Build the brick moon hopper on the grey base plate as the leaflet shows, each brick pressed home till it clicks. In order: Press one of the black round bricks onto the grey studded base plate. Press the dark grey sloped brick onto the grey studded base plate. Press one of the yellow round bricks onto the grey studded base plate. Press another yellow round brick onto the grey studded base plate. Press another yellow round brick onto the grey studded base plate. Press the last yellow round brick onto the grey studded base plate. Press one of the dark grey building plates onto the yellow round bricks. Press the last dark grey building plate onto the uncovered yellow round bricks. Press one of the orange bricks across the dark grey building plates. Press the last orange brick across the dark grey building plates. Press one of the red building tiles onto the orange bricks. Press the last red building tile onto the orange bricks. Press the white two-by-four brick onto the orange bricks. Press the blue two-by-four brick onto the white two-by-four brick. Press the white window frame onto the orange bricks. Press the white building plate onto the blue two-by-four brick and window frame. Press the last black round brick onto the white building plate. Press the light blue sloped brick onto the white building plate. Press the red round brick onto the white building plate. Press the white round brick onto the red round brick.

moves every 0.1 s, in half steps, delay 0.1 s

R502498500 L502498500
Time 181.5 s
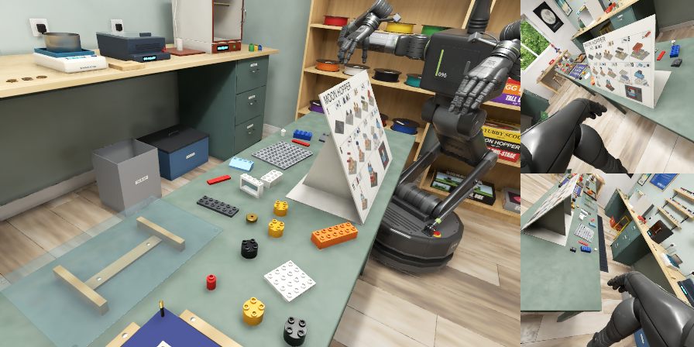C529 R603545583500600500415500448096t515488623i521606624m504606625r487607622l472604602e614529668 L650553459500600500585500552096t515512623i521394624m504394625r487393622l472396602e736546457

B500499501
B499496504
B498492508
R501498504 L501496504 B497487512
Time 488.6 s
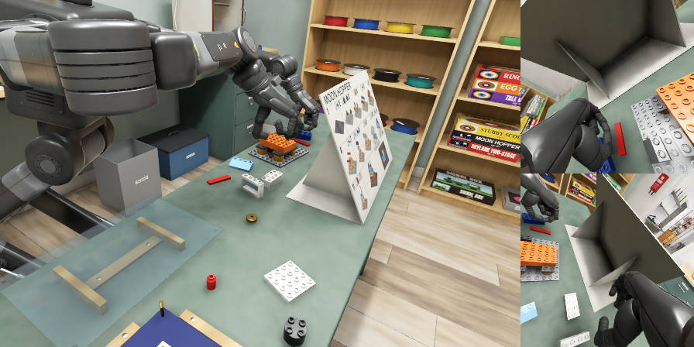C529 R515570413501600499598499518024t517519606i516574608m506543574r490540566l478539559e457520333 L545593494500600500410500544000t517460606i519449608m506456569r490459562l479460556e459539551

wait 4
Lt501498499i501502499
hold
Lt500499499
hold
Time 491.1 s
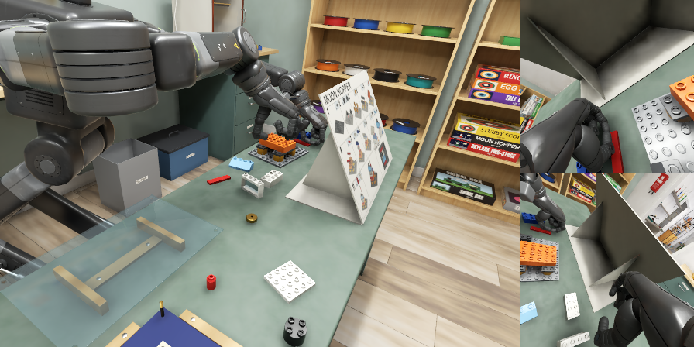C529 R515570413501600499598500518024t517519606i516574608m506543574r490540566l478539559e458520333 L553604490500600500410500544000t517461605i520450607m506456565r490458558l478459553e464545542

L496498497
L495486497t501496499l500500499e505492497
L496468497t501500500i500498500m500500502r500500501l500500501e504484499
L496458497t500507501i498489501r500501502
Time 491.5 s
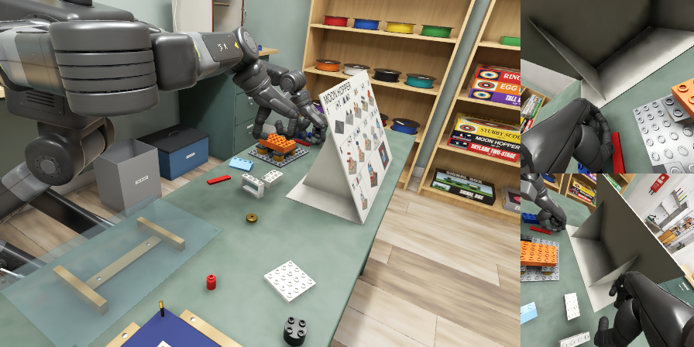C529 R515570413500600499598500518024t517519606i516574608m506543574r490540566l478539559e458520333 L553603490500600500410500544000t517461606i519450607m506455565r490458558l478459552e465544542

L495466497t500512501i498484500m500500505r500502507l500501504
Lt500512500i498486500m500501504
Lm500500503
Lm500501505r500500502l500500502
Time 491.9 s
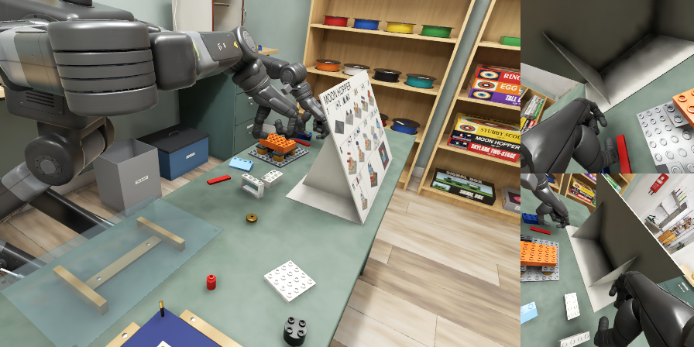C529 R515570413501600499598499518024t517519606i516574608m506543574r490540566l478539559e457520333 L553598490500600500410500544012t517472606i517434608m506456570r490460564l478460556e465541543

hold
L496496497l500500502
L496490497l501501502
L496474497500494500500l501501502
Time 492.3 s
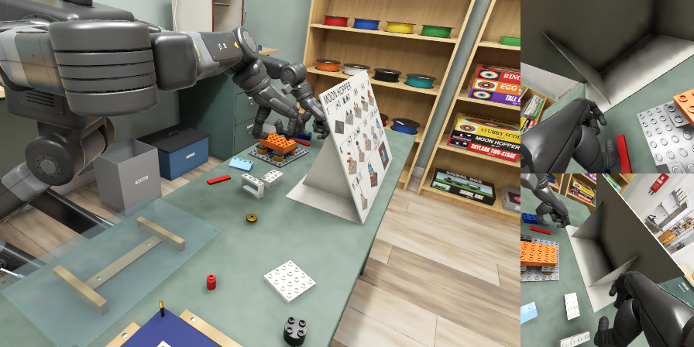C529 R515570413501600499598500518024t517519606i516574608m506543574r490540566l478539559e458520333 L553597490500600500410500544014t518474606i517432608m506457574r490460566l478460558e465541543

L496458499500486500500
L496450499500472500500
L495460497500456500500
L495478497502444500500
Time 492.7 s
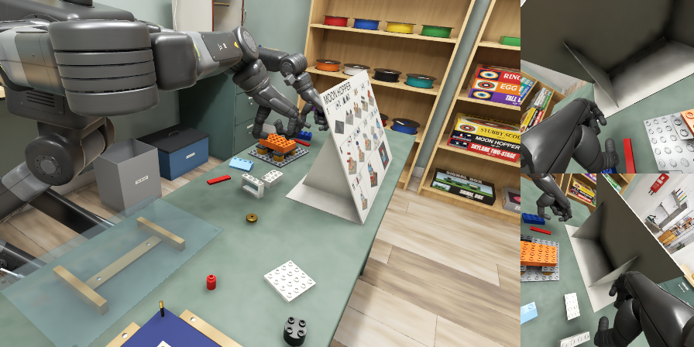C529 R515570413501600499598499518024t517519606i516574608m506543574r490540566l478539559e458520333 L553589491500600500405500531014t518474606i517432608m506457574r491460566l479461559e465538544

L495490495502436500500e517490475
L495498497500432500500e520494469
L495500497500432500500
L495502497500434500500
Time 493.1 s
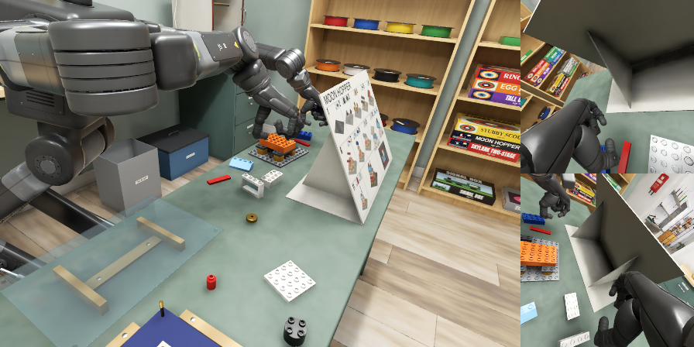C529 R515570413501600499598500518024t517519606i516574608m506543574r490540566l478539559e457520333 L552587490500600500401500487014t518474606i517432608m506457574r491460566l479461559e467535541

L496502497502432500500
L496502497502434500500
L495500497500436500500e525500444
L495500497500444500500
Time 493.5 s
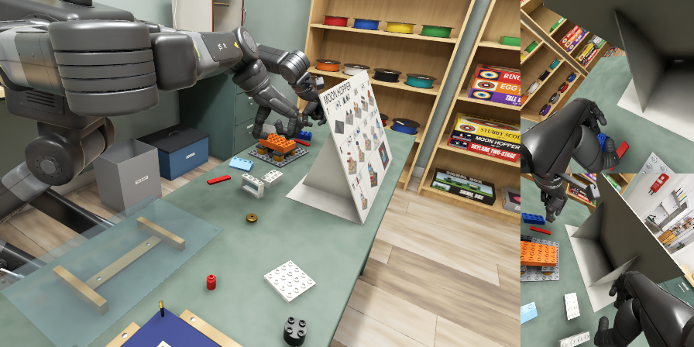C529 R515570413501600499598500518024t517519606i516574608m506543574r490540566l478539559e458520333 L552587490500600500417500445014t518474606i517432608m506457574r491460566l479461559e472535532

L496502499502458500500
L496510497502476500500
L496518497500488500500
L496520499
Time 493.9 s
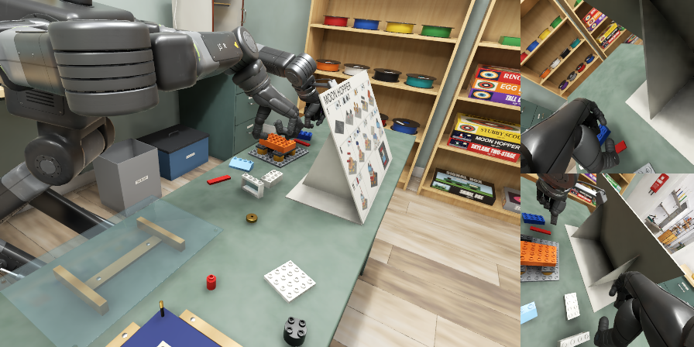C529 R515570413501600499598500518024t517519606i516574608m506543574r490540566l478539559e458520333 L552588490500600500434500425014t518474606i517432608m506457574r491460566l479461559e475535524

L496516499
L498508500
L496504497
L496502497
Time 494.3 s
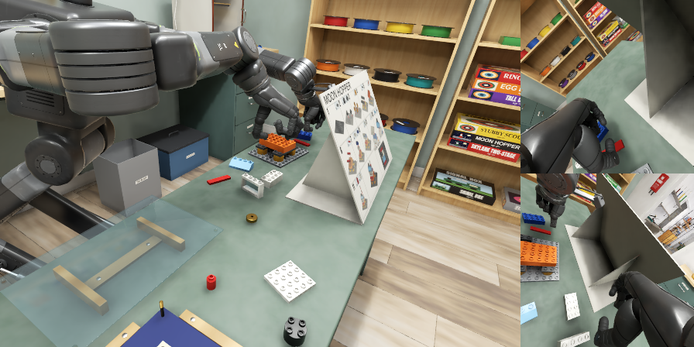C529 R515570413501600499598500518024t517519606i516574608m506543574r490540566l478539559e458520333 L552591490500600500435500424014t518474606i517432608m506457574r491460566l479461559e475537524

hold
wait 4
L496492497t500495500i501505500
L496482497500502500500
L496464499500510500500i501505500
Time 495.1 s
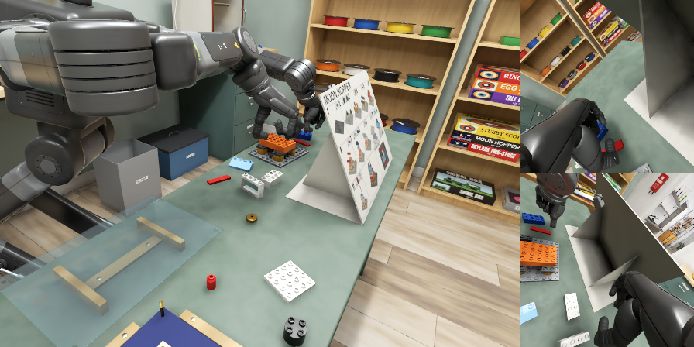C529 R515570413501600499598500518024t517519606i516574608m506543574r490540566l478539559e458520333 L552591490500600500435500424013t518473606i517433608m506457574r491460566l479461559e475537524

L494452501500520500500i500505500
L489454502500536500500t500499500i500505500
L485468503500552500500t500498500i500505500e479484553
L485486505500562500500t500497500i501505500e472492560
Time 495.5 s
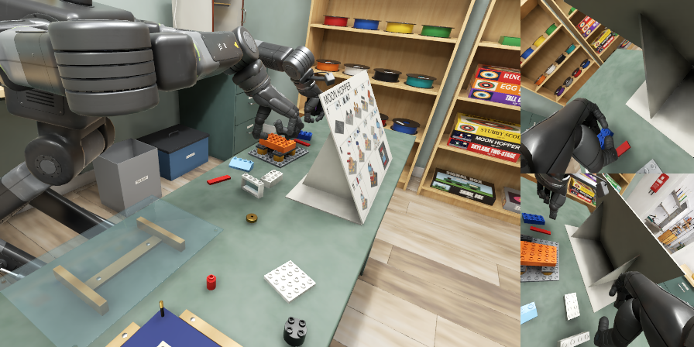C529 R515570413501600499598499518024t517519606i516574608m506543574r490540566l478539559e458520333 L551583490500600500425500434005t518469606i518440608m506457574r491460566l479461559e473533528

L485496505500566500500t500496500i501505500e468500561
L485500505500566500500t500496500i501505500
L483500505500566500500t500497500i500505500
L483500503498568500500t500497500i500503500
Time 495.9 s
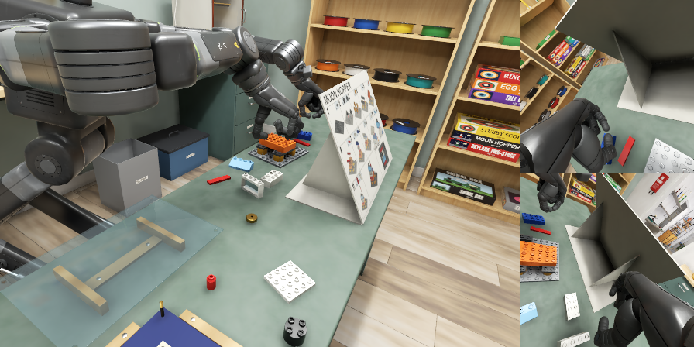C529 R515570413501600499598500518024t517519606i516574608m506543574r490540566l478539559e458520333 L549581492500600500404500473000t518465606i519446608m506457574r491460566l479461559e467532540

L483500505498568500500t500497500
L485502505500566500500t500496500
L487502504500560498500t500496500e484506519
L487514502500546500500t500500499i500501499
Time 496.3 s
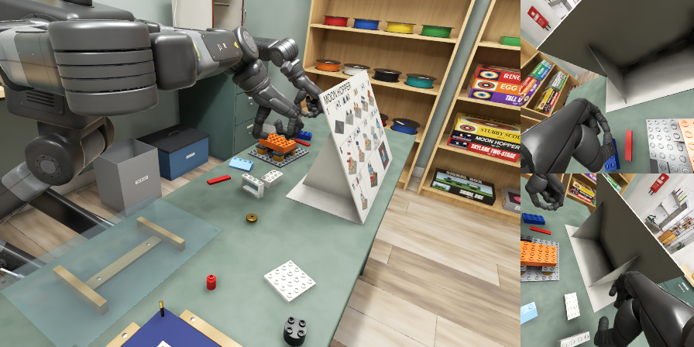C529 R515570413501600499598499518024t517519606i516574608m506543574r490540566l478539559e458520333 L546581493500600500402500520000t518461607i519448608m506457574r491460566l479461559e461534549

L489528502500532500500t500498498i500503498m500500499r500500499l500500499
L492548500500518500500m500500497r500500497l500500498
L496558499l500500497
L496550497m500500497r500500497
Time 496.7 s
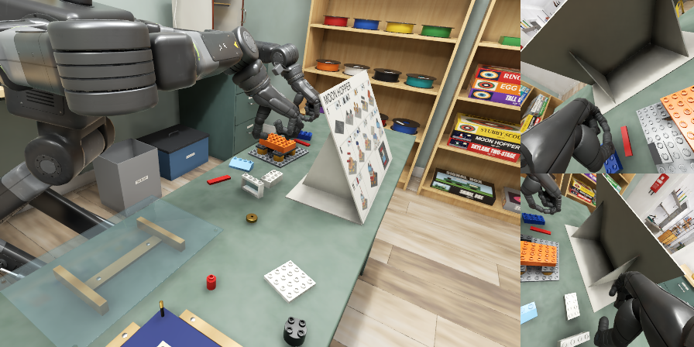C529 R515570413501600499598499518024t517519606i516574608m506543574r490540566l478539559e457520333 L545586494500600500410500543000t517461606i519449608m507457573r491460565l479461558e459536551

L496532497m500500497r499499498l500499498
L496512497500500500500
Lr500499499l500499499
Lm500500499
